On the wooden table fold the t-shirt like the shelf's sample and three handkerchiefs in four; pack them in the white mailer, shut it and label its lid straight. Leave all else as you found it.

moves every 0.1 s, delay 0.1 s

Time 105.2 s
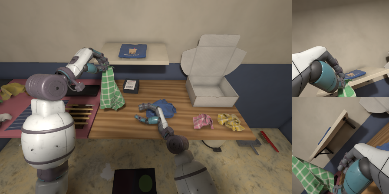C543 R493637369406505533532492594044t521526653i530590654m506590654e568662219 L455576385539563567502573431000t523448653i530429654m506439655e422652261 E500543

R495501515502505505500 L501496501500485500500e510502502
R495502515502504505500 L502497502500485500500e511502503
R495501515502504506500 L503496502500485500500e512501505
R496501515502505506500 L503496502500484501500e512499506
R496502514502505506500 L503497502500484501500e510499508
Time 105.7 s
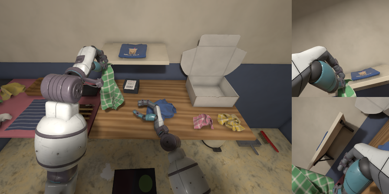C543 R491637376408495539539492592044t521526653i530590654m506590654e567662224 L455575386522562575518573434000t523448653i530429654m506439655e427653263 E500543

R495501514502505506500 L502496502500485501500e509498510
R495501515502505506500 L502496502500485500500e508497512
R495501515502504506500 L502496503500485500500e506495513
R496502515502504505500 L502497503500485500500e504494515
R496502515502505505500 L503497503500485501500e503493516
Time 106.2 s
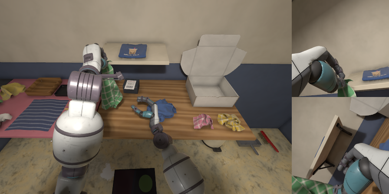C543 R489637385413482547548494587044t521526653i530590654m506590654e572660237 L456572388499562578537573442000t524448653i530429654m506439655e432651270 E500543

R496502512502504504500 L502497502500488500500e501493515
R496499509501502503500 L501496501500491500500e500494513
R498500504500501502500
hold
hold
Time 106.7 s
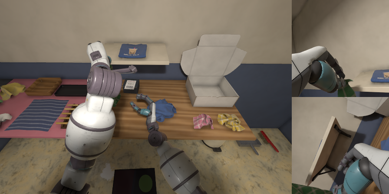C543 R487637389417476550553495585044t521526653i530590654m506590654e572660241 L456571388486562577546573449000t524448653i530429654m506439655e432648274 E500543

hold
hold
hold
hold
hold
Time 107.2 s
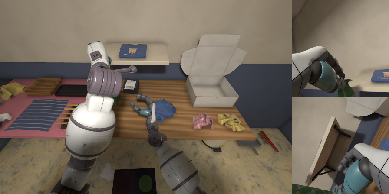C543 R487637389417476551553495585044t521526653i530590654m506590654e572660241 L456571388486562577546573449000t524448653i530429654m506439655e432648275 E500543

hold
hold
hold
hold
hold
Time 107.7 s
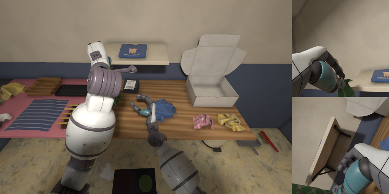C543 R487637389417476551553495585044t521526653i530590654m506590654e572660241 L456571388486562577546573449000t524448653i530429654m506439655e432648275 E500543

hold
hold
hold
hold
hold
Rt500497500i500503500m500503500 L500499500500502500500e488497501
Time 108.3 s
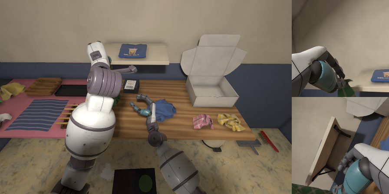C543 R487637389417476551553495585044t521526653i530590654m506590654e572660241 L456571388486562577546573449000t524448653i530429654m506439655e432648275 E500543

R500501499500499500500 L501497500500506500500e477495502
R500501497500498500500 L500495500500510500500
R501502496499497500500 L500494500500512500500
R501501496499497500500 L501493500500514500500
R501502496499497499500 L502492500500514500500e471492498
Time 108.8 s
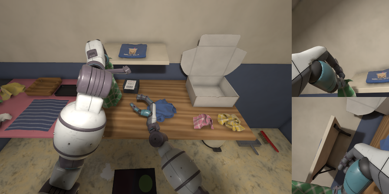C543 R488637388415476548550496586050t521523653i530593654m506593654e576659242 L457569388499562578536573442000t524448653i530429654m506439655e420646275 E500543

R501502496499497499500 L502493500500514500500e469491498
R501501497499497500500 L501493501500514499500
R501502496499497500500 L501494501500514499500
R501501496499497500500 L501493501500514500500
R501501496 L501493501500515500500
